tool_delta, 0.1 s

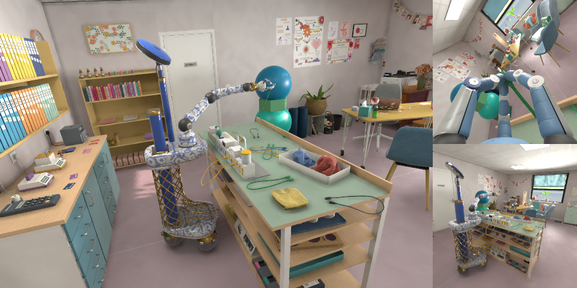R 465 298 2078, 92 8 39, 1 97 -23, 7, tips 0 -8 144, 12 2 146, -13 5 147. Base. Camera 1660, -3 36 93, 100 8 0

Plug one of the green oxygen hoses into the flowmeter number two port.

R513452494508504497493t500501499i491499496m509497496 B500500500
